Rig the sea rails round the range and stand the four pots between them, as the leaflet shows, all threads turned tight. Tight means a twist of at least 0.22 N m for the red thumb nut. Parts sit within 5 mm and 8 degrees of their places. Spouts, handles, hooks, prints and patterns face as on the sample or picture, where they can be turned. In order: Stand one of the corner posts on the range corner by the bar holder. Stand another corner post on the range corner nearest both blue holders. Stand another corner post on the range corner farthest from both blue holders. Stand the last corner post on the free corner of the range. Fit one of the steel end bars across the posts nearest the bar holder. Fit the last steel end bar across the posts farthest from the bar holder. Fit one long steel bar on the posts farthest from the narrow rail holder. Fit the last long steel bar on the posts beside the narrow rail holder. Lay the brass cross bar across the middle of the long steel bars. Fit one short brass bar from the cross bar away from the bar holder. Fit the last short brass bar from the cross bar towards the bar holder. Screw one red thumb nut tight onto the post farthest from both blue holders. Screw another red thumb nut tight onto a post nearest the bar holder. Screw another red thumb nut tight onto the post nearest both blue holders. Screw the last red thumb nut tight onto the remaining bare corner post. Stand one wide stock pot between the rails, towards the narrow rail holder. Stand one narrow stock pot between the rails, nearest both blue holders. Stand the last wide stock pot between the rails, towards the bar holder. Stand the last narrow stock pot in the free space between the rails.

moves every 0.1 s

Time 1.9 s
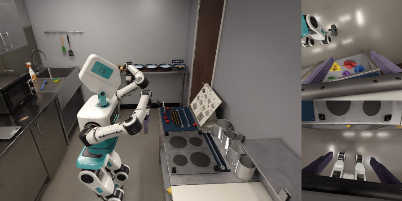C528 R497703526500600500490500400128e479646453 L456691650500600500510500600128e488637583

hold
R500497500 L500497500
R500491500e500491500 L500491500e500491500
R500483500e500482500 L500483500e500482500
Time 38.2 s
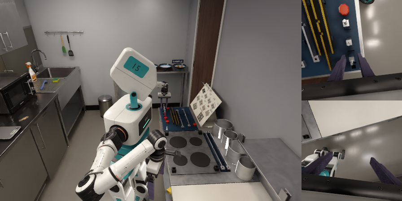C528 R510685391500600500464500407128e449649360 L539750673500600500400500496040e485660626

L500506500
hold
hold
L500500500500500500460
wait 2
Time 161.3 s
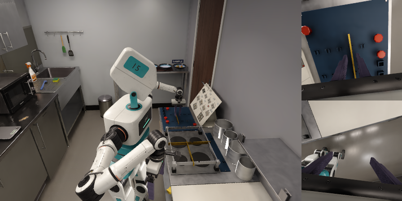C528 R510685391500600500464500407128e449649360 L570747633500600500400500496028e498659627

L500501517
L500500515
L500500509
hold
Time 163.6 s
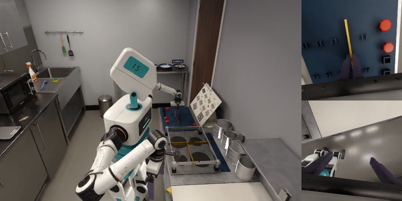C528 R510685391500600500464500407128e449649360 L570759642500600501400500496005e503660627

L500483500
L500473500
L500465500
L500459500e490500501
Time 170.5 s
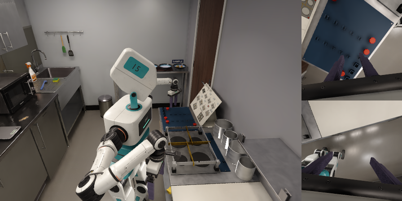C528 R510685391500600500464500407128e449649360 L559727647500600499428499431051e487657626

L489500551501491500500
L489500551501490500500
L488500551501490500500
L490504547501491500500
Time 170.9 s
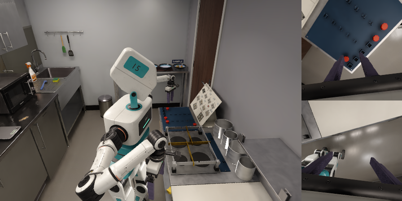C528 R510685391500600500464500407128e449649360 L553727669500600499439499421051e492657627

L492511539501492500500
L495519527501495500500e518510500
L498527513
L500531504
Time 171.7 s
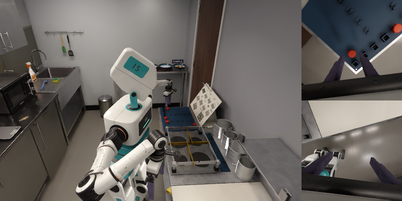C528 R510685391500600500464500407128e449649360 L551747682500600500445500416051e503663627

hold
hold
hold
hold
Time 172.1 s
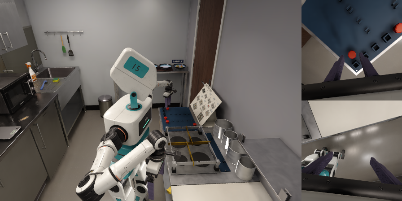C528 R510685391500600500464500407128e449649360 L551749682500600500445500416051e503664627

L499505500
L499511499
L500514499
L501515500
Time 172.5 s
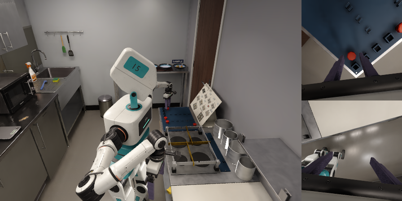C528 R510685391500600500464500407128e449649360 L550754682500600500445500416051e504665626

L500513500
L500510500
L500506500
hold
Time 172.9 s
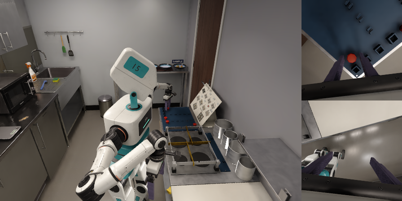C528 R510685391500600500464500407128e449649360 L550757682500600500445500416051e506666626

hold
hold
L500500500500500501460
L500500500500500501460
L500500500500500500460
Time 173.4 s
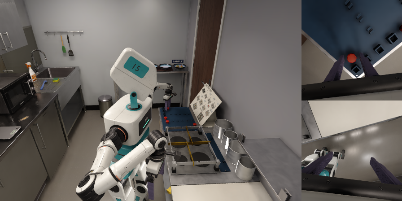C528 R510685391500600500464500407128e449649360 L550757682499600500445500416051e506666626

hold
L500500500500500500460
L500500500500500500490
L500495500500500500490
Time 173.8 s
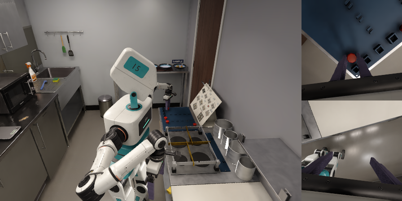C528 R510685391500600500464500407128e449649360 L550757682499600500445500416031e506666626

L500488500500500500490
L500479500500499500500e490497501
L500470500500497500500e488492501
L500464500500496500500e489489501
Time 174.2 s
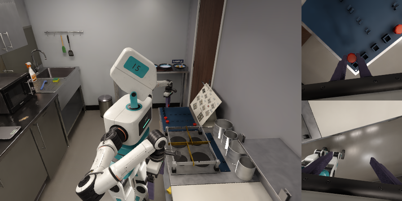C528 R510685391500600500464500407128e449649360 L551748682500600500447500415031e502664627

L499459499500495500500
L500460493500494500500
L501464483499494500500
L503474470499494500500
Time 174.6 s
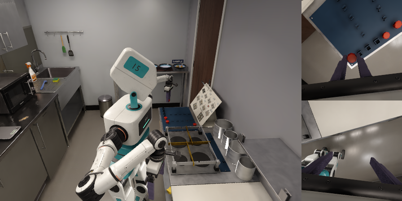C528 R510685391500600500464500407128e449649360 L551729677500600500455500411031e496658627

L503488456500493500500e472496500
L503498448500493500500
L504501445499493500500
L504501445498493500500
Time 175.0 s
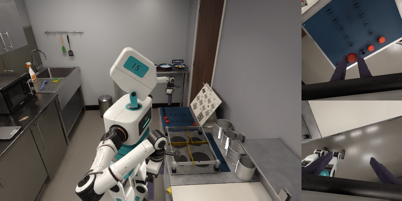C528 R510685391500600500464500407128e449649360 L553728654500600502465502406031e484656626

L504501445498494500500e488500498
L504501445498494500500e494503499
L504501445498493500500e496500499
L504501444499493500500e501499500
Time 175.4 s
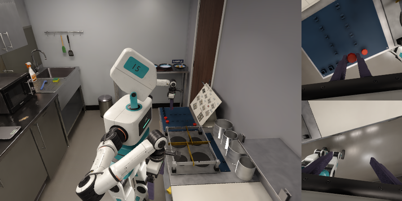C528 R510685391500600500464500407128e449649360 L554728633500600501473501404031e480655625

L504501445499494501500e507499501
L505501445498494500500e510501502
L504501445499493500500e515501502
L504501446499493500500e520501502
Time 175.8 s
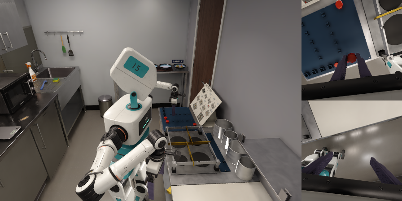C528 R510686391500600500464500407128e449649360 L557728606500600501484501401031e484655626

L504501446499493500500e525503502
L504500446499493500500e529504502
L504500447499494500500
L504500447499494500500
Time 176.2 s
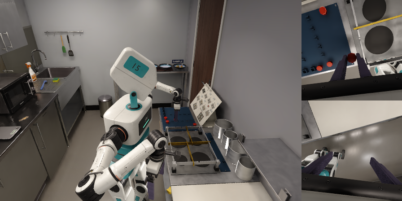C528 R510685391500600500464500407128e449649360 L559728582500600501494501400031e497657627

L504500446499493500500
L503501446499493500500
L502500446499493500500
L500500446499493500500
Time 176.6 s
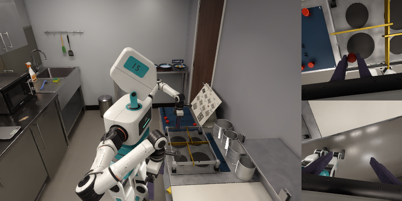C528 R510685391500600500464500407128e449649360 L560728558500600500504500400031e519659623

L498500446499493500500
L496500447500493500500
L494500447500493500500
L493500447499493500500e549505459
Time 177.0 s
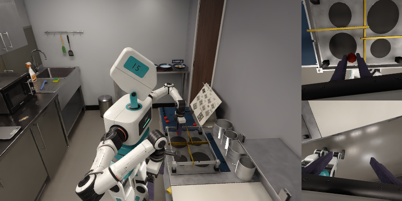C528 R510685391500600500464500407128e449649360 L559728537500600501514501401031e544663610

L491500447499493500500
L489500447499493500500
L487500447499493500500
L486500448499494500500
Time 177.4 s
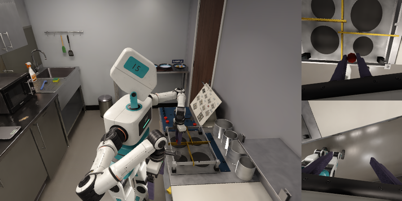C528 R510685391500600500464500407128e449649360 L553728510500600501525501403031e563665587

L485500448499494500500e524502442
L485500448499493500500e519499443
L486500448499493500500
L486501450499494500500
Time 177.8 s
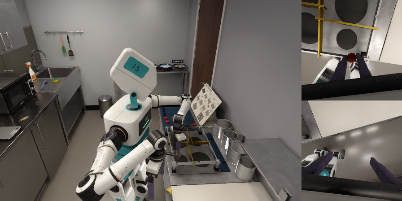C528 R510685391500600500464500407128e449649360 L547728487500600501535501406031e572666561

L487501453499495500500
L489505464499495500500
L494509479499496500500
L497509491499498500500
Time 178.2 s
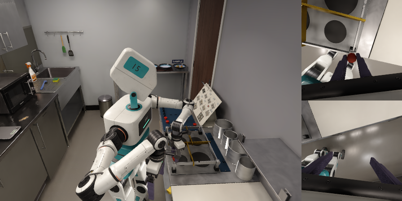C528 R510685391500600500464500407128e449649360 L543731474500600500541500409031e572667543

L499505497
hold
hold
hold
L500501500
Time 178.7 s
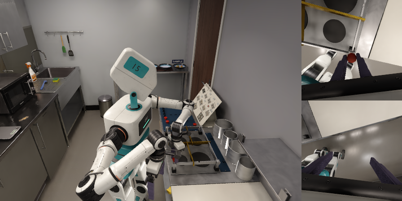C528 R510685391500600500464500407128e449649360 L543732473500600500541500409031e572668543

L500502500
L500504500
L500505500
L500505500
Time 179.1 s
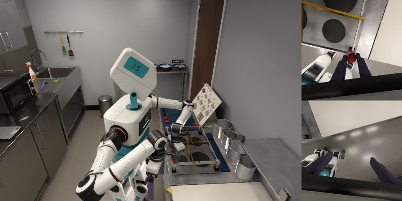C528 R510685391500600500464500407128e449649360 L543734473500600500541500409031e572669543

L500505500
L500504500
hold
hold
L500502501501522500500
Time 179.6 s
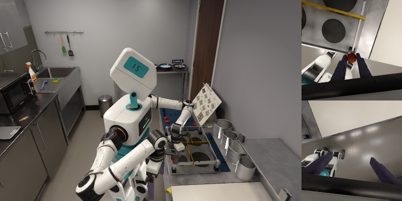C528 R510685391500600500464500407128e449649360 L543735473500600500541500409031e572670543

L500502501501545500500
L500502501500553500500
L500502500500554500500
L500502500500555500500
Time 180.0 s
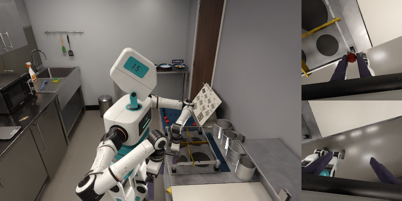C528 R510685391500600500464500407128e449649360 L543735473500600500479500402031e572668543

L500502500500555500500
L500502500500554500500
L500502500500554500500
L500502500500554500500
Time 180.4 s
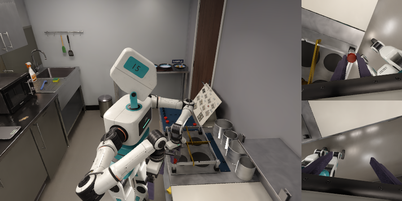C528 R510685391500600500464500407128e449649360 L543735473500600501409500459031e572667542

L500502500500554500500
L500502500500555500500e500495499
L500502500500555501500
L500502500500554501500
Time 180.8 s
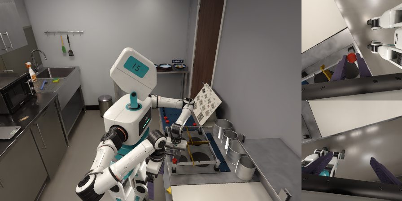C528 R510685391500600500464500407128e449649360 L543735473500600501408500539031e572665542

L500502500500554500500
L499502500500555500500
L499502500500555501500
L499502500500554501500
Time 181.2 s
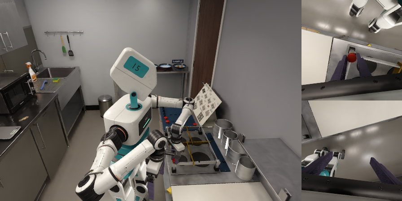C528 R510685391500600500464500407128e449649360 L543735473501600501467500594031e572664542

L499502500500554501500
L499502500500554501500
L499502500500554501500
L499502500500555501500
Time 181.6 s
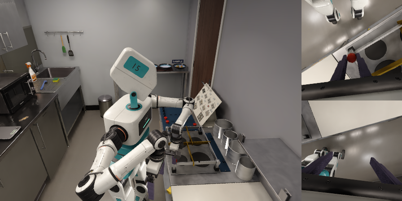C528 R510685391500600500464500407128e449649360 L543735473501600500546500589031e573663542

L499502500500555501500
L499502501500554501500e500495500
L499502501500554501500
L499502501500555501500
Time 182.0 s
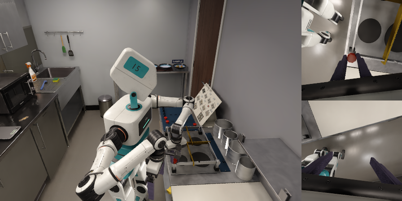C528 R510685391500600500464500407128e449649360 L543735473500600500597500526031e573662542

L499502501500551501510
L500502501500529500500
L500502501501504500500
L500501500501477501500
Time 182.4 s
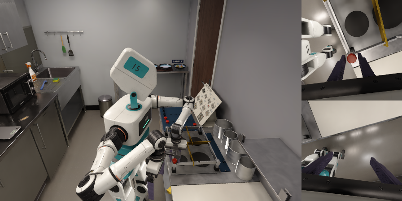C528 R510685391500600500464500407128e449649360 L543735473500600500598500482041e573662542

L500500500500456501500
L500500500500448500500
L500500500500447500500
L500500500500446500500
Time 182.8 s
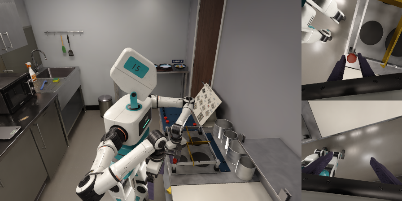C528 R510685391500600500464500407128e449649360 L543735473500600500585500553041e573663542

L500500500500446500500
L500500500500447500500
L500500500501447500500
L500500500501446500500e500500499
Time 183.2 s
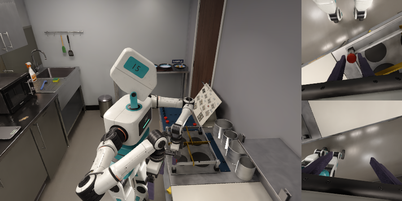C528 R510685391500600500464500407128e449649360 L543735473500600500519500598041e573664542

L500500500500446500500
L500500500500447500500
L500500500500447500500
L500500500500447499500
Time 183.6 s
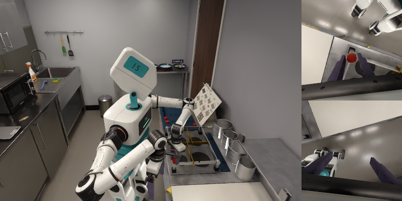C528 R510685391500600500464500407128e449649360 L543735473500600501441499581041e572665542

L500500500500446499500
L500500500500446500500e500500500
L500500500500447500500
L500500500500447500500
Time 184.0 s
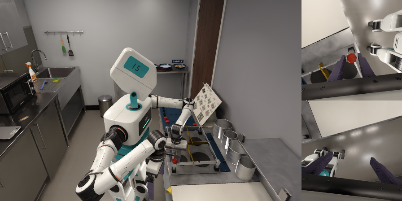C528 R510685391500600500464500407128e449649360 L543735473500600501401500511041e572666542

L499500500500447500500
L500500500500446500500
L500500500500446500500
L500500500500447500500
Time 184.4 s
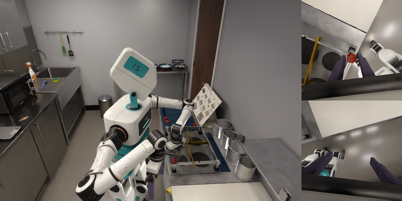C528 R510685391500600500464500407128e449649360 L543735473499600500424500435041e572668543

L500500500500447500500
L500500500501447500500
L500500500501447500500
L500500500500446499500e500501500
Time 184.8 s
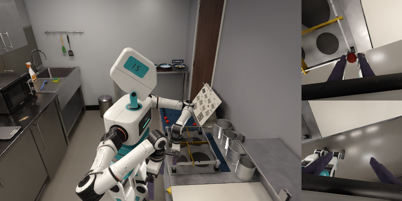C528 R510685391500600500464500407128e449649360 L543735473499600500496500400041e572670543

L500500500500446499500
L500500500500447500500
L500500500500450500460
L500500500500467500500
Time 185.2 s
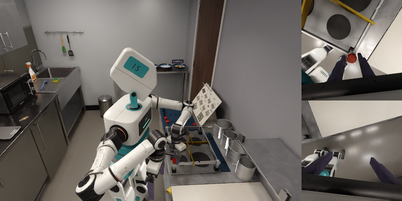C528 R510685391500600500464500407128e449649360 L543735473500600500569500428041e572671543

L499500500500486500500
hold
L500500500
hold
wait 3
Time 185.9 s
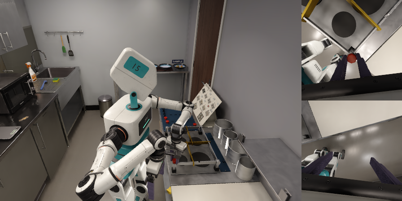C528 R510685391500600500464500407128e449649360 L543735473500600500578500437031e572671543

L500500500500523500500
L500500500500546500500
L500501500500554500500
L500501500500554500500
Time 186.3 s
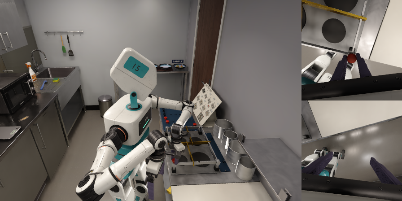C528 R510685391500600500464500407128e449649360 L543735473500600500532500405031e572670543

L500500500500554500500
L500500500500554500500
L500500500500554500500
L500500500500554501500e500493498
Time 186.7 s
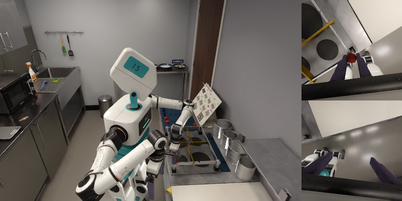C528 R510685391500600500464500407128e449649360 L543735473500600500452500412031e572669543

L500500500500554501500
L500500500500554500500
L500500500500554500500
L500501500500554500500
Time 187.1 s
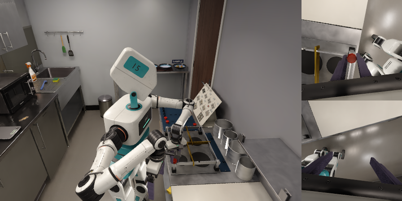C528 R510685391500600500464500407128e449649360 L543735473500600501403500476031e572666542

L500501500500554500500
L500501500500555500500
L500501500500555500500
L500501500500554500500
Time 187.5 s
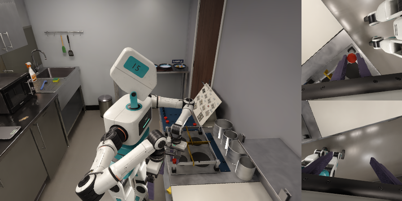C528 R510685391500600500464500407128e449649360 L543735473500600500417500556031e572665542

L500500500500554500500
L500500500500554500500
L500500500500554500500
L500500500500554500500
